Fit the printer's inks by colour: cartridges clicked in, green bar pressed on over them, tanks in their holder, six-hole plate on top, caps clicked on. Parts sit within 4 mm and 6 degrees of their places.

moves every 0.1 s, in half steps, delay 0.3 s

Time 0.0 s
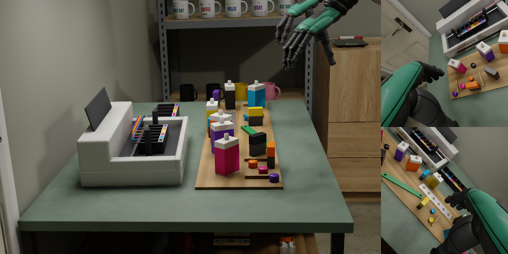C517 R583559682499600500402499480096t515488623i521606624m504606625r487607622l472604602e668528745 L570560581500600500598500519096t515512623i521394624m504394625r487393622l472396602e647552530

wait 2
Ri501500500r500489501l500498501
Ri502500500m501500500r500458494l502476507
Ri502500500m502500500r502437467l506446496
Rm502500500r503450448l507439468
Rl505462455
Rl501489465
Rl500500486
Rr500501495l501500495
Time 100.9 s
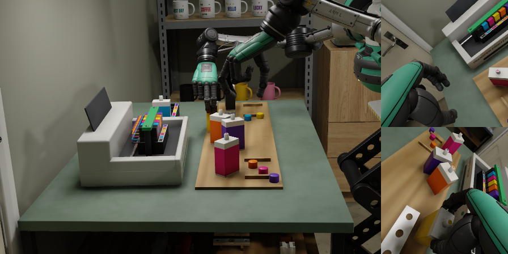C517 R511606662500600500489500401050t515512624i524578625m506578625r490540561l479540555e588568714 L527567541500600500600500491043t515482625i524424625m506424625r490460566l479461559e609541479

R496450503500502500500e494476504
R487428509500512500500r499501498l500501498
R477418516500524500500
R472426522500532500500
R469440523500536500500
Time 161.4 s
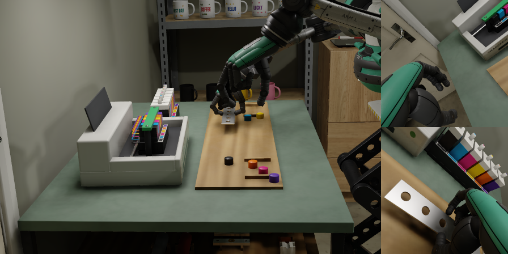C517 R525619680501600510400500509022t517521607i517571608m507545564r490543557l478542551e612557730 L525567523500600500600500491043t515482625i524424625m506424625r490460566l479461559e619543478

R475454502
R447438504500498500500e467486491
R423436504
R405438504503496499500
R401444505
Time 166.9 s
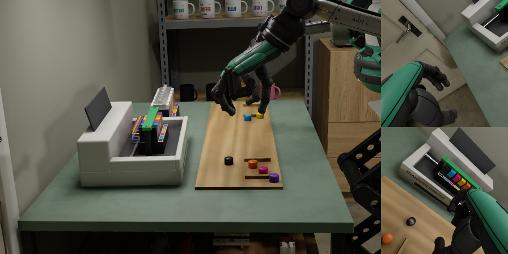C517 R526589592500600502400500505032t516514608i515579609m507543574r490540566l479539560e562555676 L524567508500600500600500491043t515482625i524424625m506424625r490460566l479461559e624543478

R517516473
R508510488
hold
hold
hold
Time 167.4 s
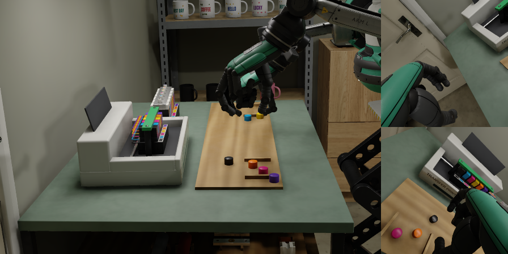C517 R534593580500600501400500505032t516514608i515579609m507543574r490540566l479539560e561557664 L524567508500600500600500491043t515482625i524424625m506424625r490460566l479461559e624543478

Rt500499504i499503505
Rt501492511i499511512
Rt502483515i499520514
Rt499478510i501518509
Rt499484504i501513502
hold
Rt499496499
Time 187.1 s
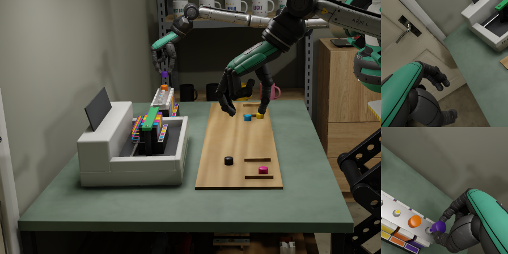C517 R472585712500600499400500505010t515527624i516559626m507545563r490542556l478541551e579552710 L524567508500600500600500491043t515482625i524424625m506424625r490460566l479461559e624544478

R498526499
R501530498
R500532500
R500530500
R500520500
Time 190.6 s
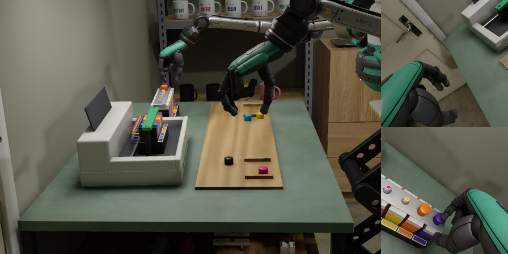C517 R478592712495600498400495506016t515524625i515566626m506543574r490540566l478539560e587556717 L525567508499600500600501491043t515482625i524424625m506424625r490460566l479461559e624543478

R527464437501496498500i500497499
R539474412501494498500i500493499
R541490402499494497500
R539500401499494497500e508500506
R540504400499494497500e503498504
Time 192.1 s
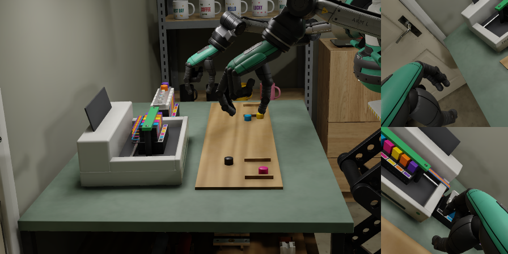C517 R503590651497600499400497495025t515519625i515575626m506543574r490540566l478539560e587559716 L524567508500600500600500491043t515482625i524424625m506424625r490460566l479461559e624544478

R541518402501494498500
R541518402501494498500e461512447
R542518400500494500500e461510442
R539518401500494500500e465512437
R539520401e468516432
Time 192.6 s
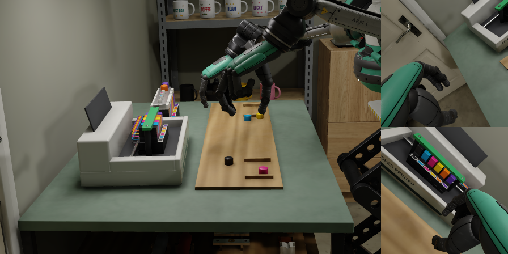C517 R514595625498600499401498490025t515519625i515575626m506543574r490540566l478539560e578563706 L524567508500600500600500491043t515482625i524424625m506424625r490460566l479461559e624543478

R540522404501496498500e469516428
R543524403501494498500e473516426
R540524404500494500500e477514421
R540524404500494500500e482514419
R540528404500494500500e488514417
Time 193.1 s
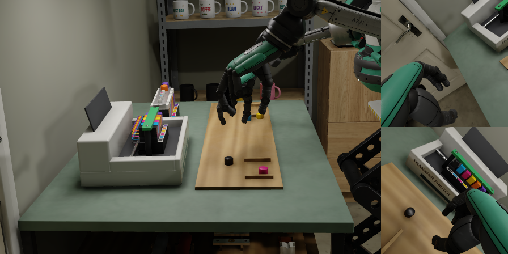C517 R525600600499600500401499486025t515519625i515575626m506543574r490540566l478539560e569566688 L524567508500600500600500491043t515482625i524424625m506424625r490460566l479461559e624544478

R539530406499494497500e494514418
R533530419498496499500e498512428
R528528436500496500500
R517526459
R510522478
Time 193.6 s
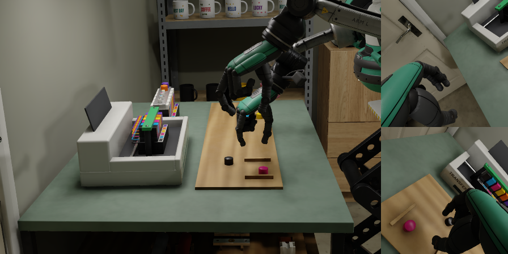C517 R535608575500600500402500481025t515519625i515575626m506543574r490540566l478539560e565570667 L524567508500600500600500491043t515482625i524424625m506424625r490460566l479461559e624543478

R503514493
hold
R500500500
hold
R502502501t500502500i500497500
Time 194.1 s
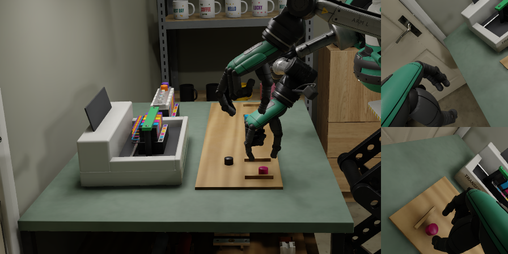C517 R538613567500600500402500479025t515519625i515575626m506543574r490540566l478539560e566572658 L524567508500600500600500491043t515482625i524424625m506424625r490460566l479461559e624544478

R501514503t500505500i500494500
R501528503
R501532503t500505500i500494500
R501530503t500505500i500494500
R502524501t500505500i500494500
R500514500t500505500i500494500
R500506500t500505500i500494500
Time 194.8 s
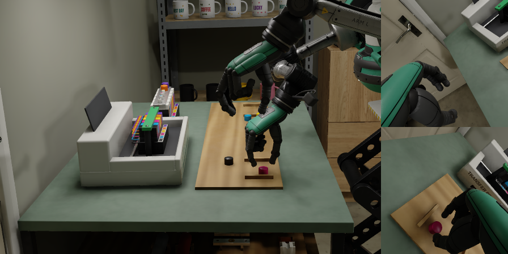C517 R539618567500600500402500479018t515524625i515569626m506543574r490540566l478539560e567574658 L524567508500600500600500491043t515482625i524424625m506424625r490460566l479461559e624544478

Rt500501499i500498499
Rt501507498i501492498m500500499r500500499l500500499
Rt501514496i502486495m500500497r500500497l501500497
R500502500t502518495i503483494
Rm500500497r500500497l501501497
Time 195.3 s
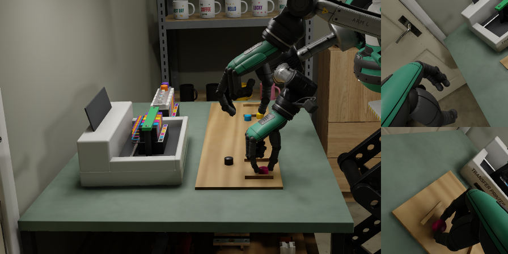C517 R539621567500600500402500479010t515528625i515563626m506543574r490540566l478539560e567576658 L524567508500600500600500491043t515482625i524424625m506424625r490460566l479461559e624544478

Rt502518494i503484494m500500497r500500497l501500497
Rm500500497l501500498
R499498502t501518495m500500497r500500497l500500498
R494484513
R486466526i502483494m500500497r500501497l500500498
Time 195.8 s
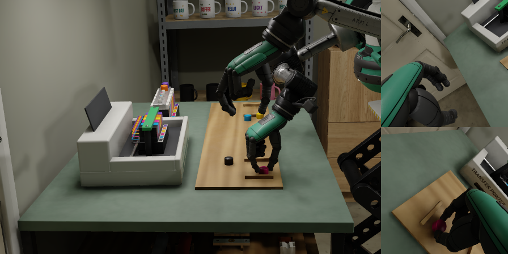C517 R539621567500600500402500479008t515529624i516562625m507544569r490540562l479540555e567576658 L524567508500600500600500491043t515482625i524424625m506424625r490460566l479461559e624544478

R469454552500504500500e490476546
R457454573500506500500m500500497r500501498l500501498e493472563
R449458586500506500500e499476574
R448462588500506500500e506480573
R450466589500506500500m500501499r500501499l500501499e508480572
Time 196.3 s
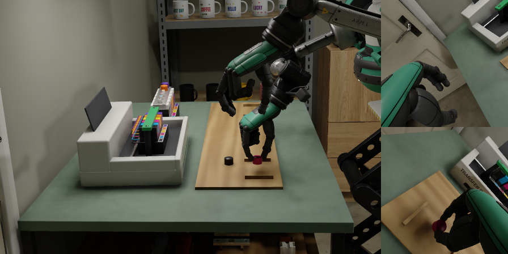C517 R534615575500600500402500481008t515529624i515562625m507544565r490541558l479540553e566573664 L524567508500600500600500491043t515482625i524424625m506424625r490460566l479461559e624544478

R450464589500506500500
R447468590501506498500
R447468590501506498500t502518494m500501499r499501499
R446470592500506500500
R447470590500506500500
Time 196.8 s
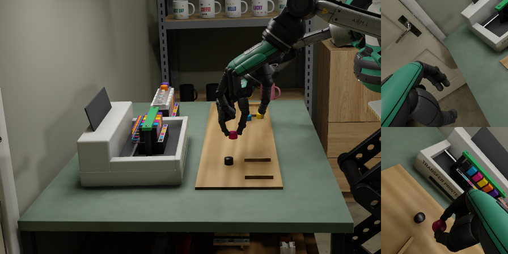C517 R521605598500600500401499486008t515529624i515562625m507545563r490542556l478541551e567568683 L524567508500600500600500491043t515482625i524424625m506424625r490460566l479461559e624544478

R449470591500506500500e519476549
R449472591502506501500e519474544
R446472592502508501500
R446474592500506500500
R446474592500506500500
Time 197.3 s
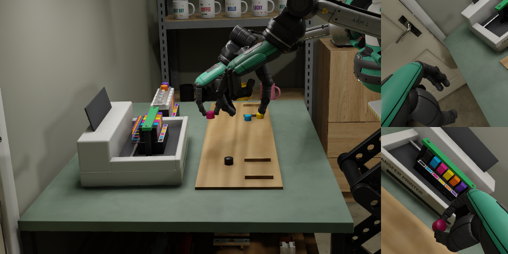C517 R507597622500600500400500491009t515530624i515562625m507545562r490543556l478542551e572563697 L524567508500600500600500491043t515482625i524424625m506424625r490460566l479461559e624544478

R446474592500506500500
R447474590500506500500
R448476593500506500500
R448478593502506501500e506482511
R446478592501508503500e503480508
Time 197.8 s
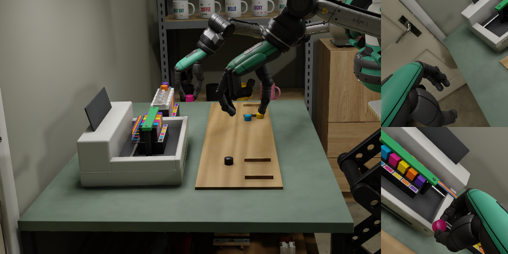C517 R492590645500600500400500497009t515530624i515562625m507545562r490543556l478542551e577558705 L524567508500600500600500491043t515482625i524424625m506424625r490460566l479461559e624544478

R446480592499508502500
R449484591500506500500
R454490580502506501500
R463498565
R475508544
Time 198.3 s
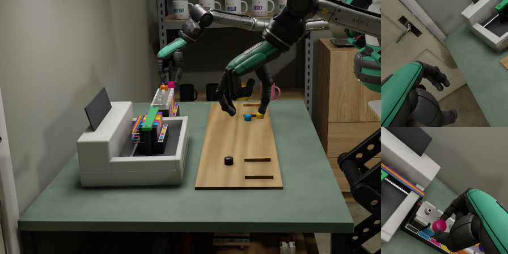C517 R478585669500600499400500503009t515530624i515562625m507545562r490543556l478542551e577554708 L524567508500600500600500491043t515482625i524424625m506424625r490460566l479461559e624543478

R486514525499502502500
R495512511
hold
hold
hold
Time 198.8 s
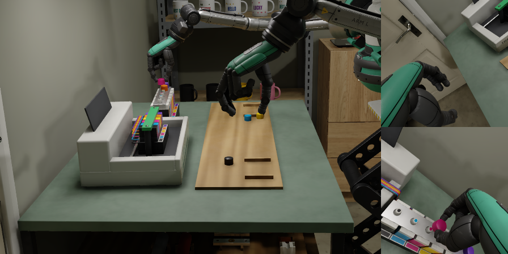C517 R471586682500600499400500506009t515530624i515562625m507545562r490543556l478542551e576553705 L524567508500600500600500491043t515482625i524424625m506424625r490460566l479461559e624543478

R502504496
R502508496498500499500
R501510498
R501510498
R501516498
R500526500
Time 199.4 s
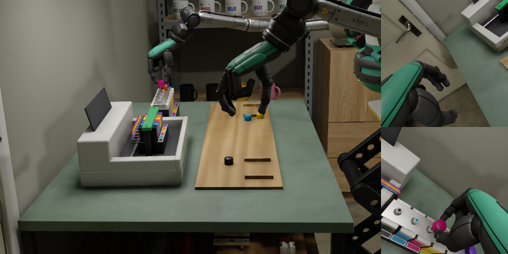C517 R471587682500600499400500506009t515530624i515562625m507545562r490543556l478542551e576554705 L524567508500600500600500491043t515482625i524424625m506424625r490460566l479461559e624543478

R500530500
R502530501
R502518501
hold
hold
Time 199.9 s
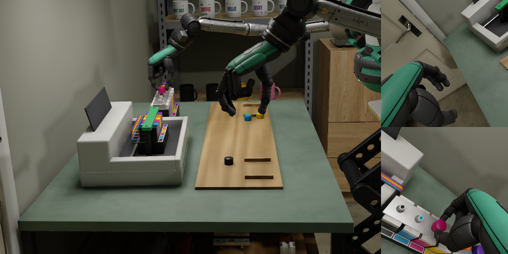C517 R471593682500600499400500506009t515530624i515562625m507545562r490543556l478542551e576556705 L524567508500600500600500491043t515482625i524424625m506424625r490460566l479461559e624543478

hold
R500502500t501509498i502491498
R500504500t500499500i500499500
Ri500501500
Rt500499500i499501500
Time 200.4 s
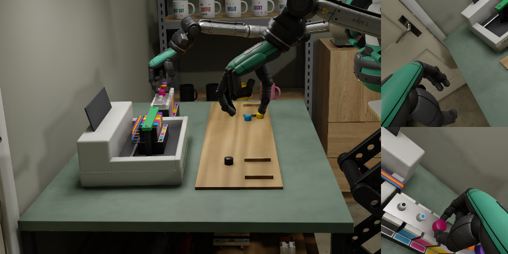C517 R471595682500600499400500506009t515530624i515562625m507545562r490543556l478542551e576557706 L524567508500600500600500491043t515482625i524424625m506424625r490460566l479461559e624543478

R501500498t500499500i500502500
R501496498t500498500i500502500
R503484499t500496499i500503499
R506474501t500498500i500503500m500500502r500499501l500499501
R523478502m500499505r501497503e516488523
R538490500i500501500m500499506r500498506l501498505
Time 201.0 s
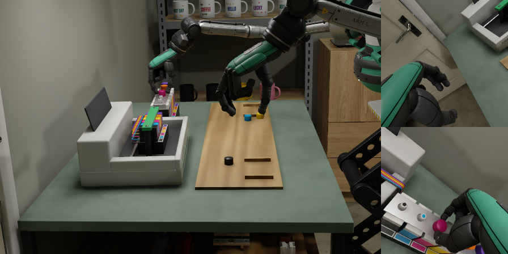C517 R471595682500600499400500506013t515527624i515565626m507545562r490543556l478542551e576558705 L524567508500600500600500491043t515482625i524424625m506424625r490460566l479461559e624543478

R529498500r500499504l501499504
R511504501r500500503l501498504
R499512502m500500502r500500502l501500504
R500520500r500500502
R502528501m499500502r500500502l500500502
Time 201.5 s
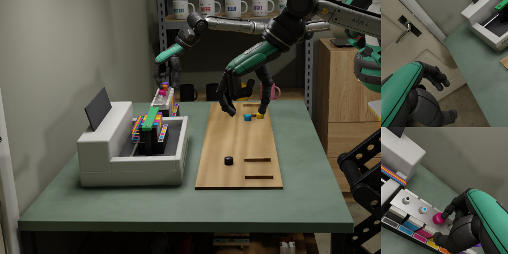C517 R477591682500600499400500506016t515525624i515568625m507544568r490540561l478540555e580556710 L524567508500600500600500491043t515482625i524424625m506424625r490460566l479461559e624544478

R502538501i500502501m499500502r500500502l500500501
R502546501m500500502r500500502l500500501
R502550501m500500502r500500502
R504552502i499503501m500500502
Ri499504502m500500502
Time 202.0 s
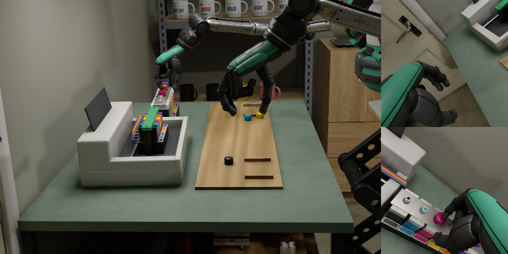C517 R476592681497600498400497506015t515525624i515567624m506544571r490540564l479539559e581557711 L525567508500600500600500491043t515482625i524424625m506424625r490460566l479461559e624544478

Ri500505502
hold
R502546501t500497500i500510502m500500501
R502524501501500494500t500494500i500514502
R503500499500500500500i500515502
R511488501500496500500i500515502
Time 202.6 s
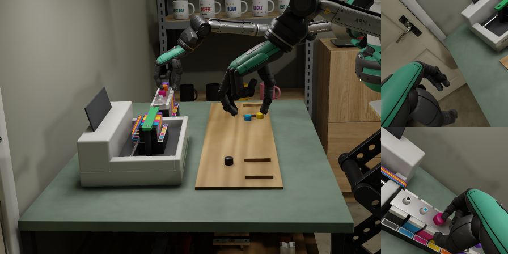C517 R476593681495600498400495506015t515525624i515566624m506544573r490540566l479539560e581558711 L525567508500600500600500491043t515482625i524424625m506424625r490460566l479461559e624544478

R526482501499488497500
R549482503499478497500i500497500
R566494504501468498500i500493499
R574506508502464496500
R575514509500462496500e562492542
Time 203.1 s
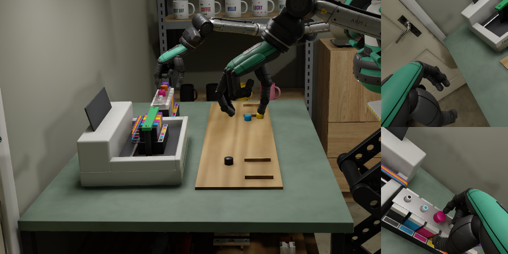C517 R479591682494600498400495503029t515519624i515582626m506544574r490540566l479539560e584558714 L524567509500600500600500491043t515482625i524424625m506424625r490460566l479461559e624544478

R576518507499464497500i500499500
R579520506499464497500
R582522505501462498500
R579522506501462498500
R578526508499462497500
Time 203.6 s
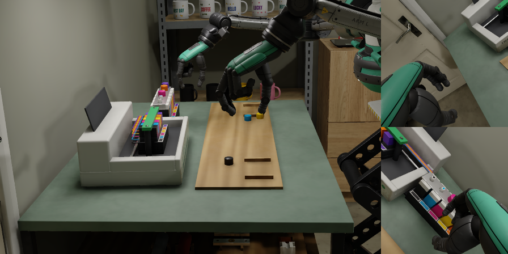C517 R497592683496600498404496473026t515519624i515575625m506544574r490540566l479539560e599556725 L524567509500600500600500491043t515482625i524424625m506424625r490460566l479461559e624544478

R578528508500464496500
R578530508502464496500
R579530506501462498500
R577534505501462498500
R573536505501464498500
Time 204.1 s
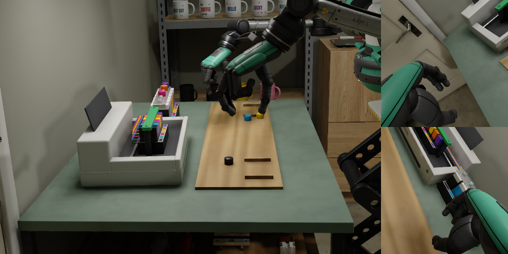C517 R518599685498600498418498443025t515519624i515575625m506544574r490540566l479539560e615554732 L524567508500600500600500491043t515482625i524424625m506424625r490460566l479461559e624544478

R561536506501470498500
R548534505499476497500
R531532504499486497500
R517530501500494500500
R507518499500498500500
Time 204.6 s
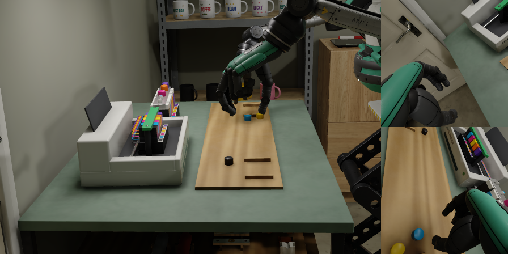C517 R537607687499600500440500420025t515519624i515575625m506544574r490540566l479539560e628549734 L524567508500600500600500491043t515482625i524424625m506424625r490460566l479461559e624544478

hold
R500500500
hold
hold
hold
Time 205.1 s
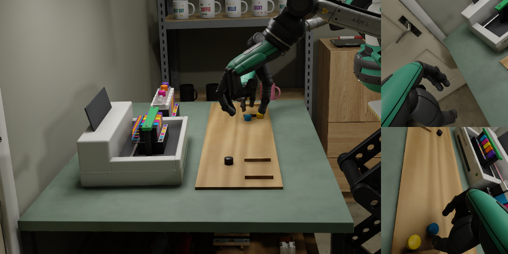C517 R541613687500600500445500416025t515519624i515575625m506544574r490540566l479539560e630549734 L524567508500600500600500491043t515482625i524424625m506424625r490460566l479461559e624544478

R499512502t501505500i500495500
R497526501
R499534502t500505500i500495500
R499530502t500504500i500495500
R502522501t500504500i500495500
R501514498t500504500i500495500
Rt500504500i500495500
R500502500t500504500i500495500
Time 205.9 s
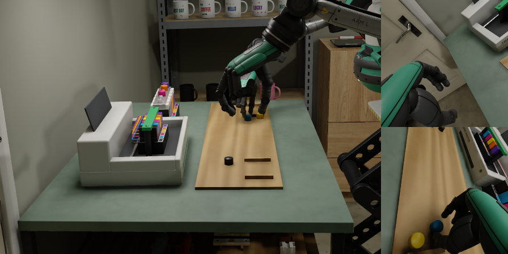C517 R541619688500600500445500416017t515524624i515569626m506544574r490540566l479539560e628550734 L524567508500600500600500491043t515482625i524424625m506424625r490460566l479461559e624544478

Rt499505500i500494500
Rt500505498i501494498
Rt501512496i502488495m500500497r500500497l500500497
Rt502517494i503483493l501500497
Ri502484495m500500497r500500497
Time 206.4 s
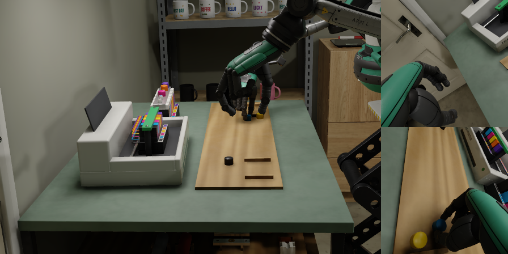C517 R541621687500600500445500416010t515529625i515563626m506544574r490540566l479539560e628551734 L524567508500600500600500491043t515482625i524424625m506424625r490460566l479461559e624544478

R500500500t502517495m500500497r500500497l501501497
Rm500500497
Rm500500497r500500497l500500498
R500502500i503484494m500500497r500500497l500500498
hold
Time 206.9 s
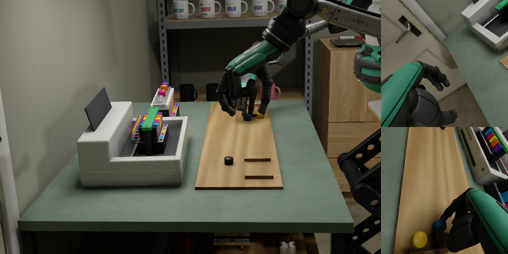C517 R541621687500600500445500416008t515530624i515562625m507544570r490540562l479539556e628551734 L524567508500600500600500491043t515482625i524424625m506424625r490460566l479461559e624544478

R500502500m500500497r500501498l500501498
hold
R500502500i502485495m500500497r500501498l500501498
hold
R494492499
R486472498500504500500m500501499r499502499l500501500
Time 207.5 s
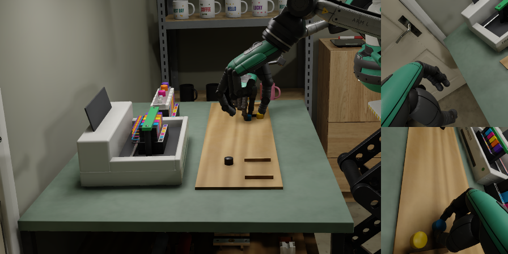C517 R541621687500600500445500416008t515529624i516561625m507544565r490541558l479541552e628551734 L524567508500600500600500491043t515482625i524424625m506424625r490460566l479461559e624544478

R466452493500512500500
R443442489500524500500
R425442485500534500500
R417444484500538500500e445514490
R415448483502538501500
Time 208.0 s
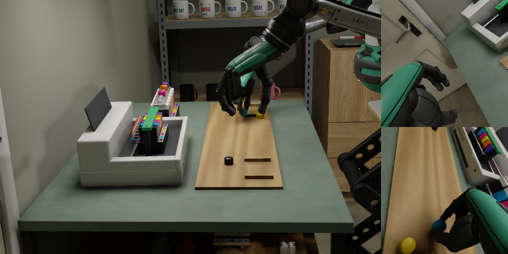C517 R536615686500600500441500420009t515529624i515562625m507545563r490542556l478542551e627551734 L524567508500600500600500491043t515482625i524424625m506424625r490460566l479461559e624544478

R414450482502536501500
R414454480500536500500
R414454482500538500500
R414456482501538503500
R414458482501538503500
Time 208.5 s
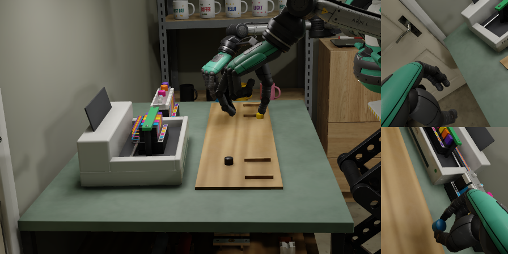C517 R514601682501600499418500443009t515529624i515562625m507545563r490543556l478542551e612556731 L524567508500600500600500491043t515482625i524424625m506424625r490460566l479461559e624544478

R414462482502536501500
R414464482502536501500e426486450
R415468483502536501500
R417470484501538503500
R425480485502534501500
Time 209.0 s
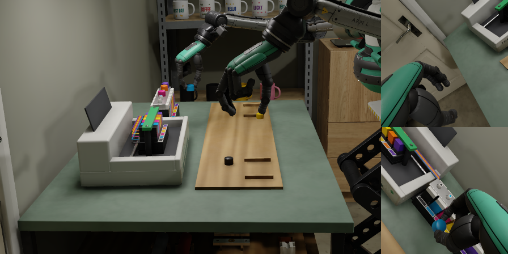C517 R492590677501600499404500473009t515529624i515562625m507545563r490543556l478542551e592557721 L524567508500600500600500491043t515482625i524424625m506424625r490460566l479461559e624544478

R440488487502530501500
R456500491502522501500
R473514496
R486516498
R496510500499500502500
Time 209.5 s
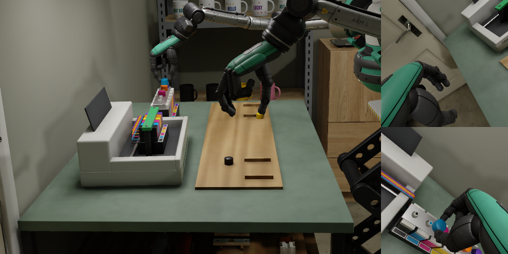C517 R473584673501600499400501503009t515529624i515562625m507545563r490543556l478542551e576553706 L524567508500600500600500491043t515482625i524424625m506424625r490460566l479461559e624543478

R500502500
hold
hold
R502508501498500499500
R502516501496500500500
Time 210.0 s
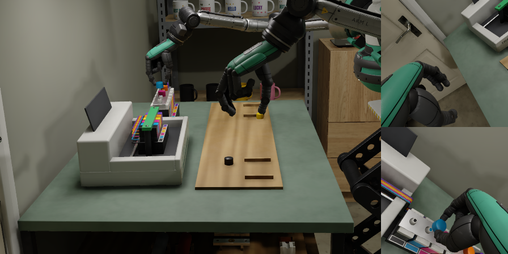C517 R470586672500600499400500505009t515529624i515562625m507545563r490543556l478542551e573553702 L524567508500600500600500491043t515482625i524424625m506424625r490460566l479461559e624543478

R502524501
R502530501
R502532501
R500530500
R500520500
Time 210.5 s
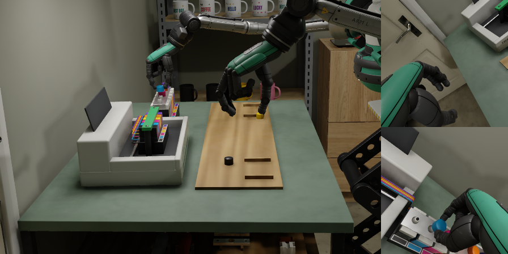C517 R471590672500600497400500505009t515529624i515562625m507545563r490543556l478542551e574555703 L524567508500600500600500491043t515482625i524424625m506424625r490460566l479461559e624543478

hold
hold
hold
hold
hold
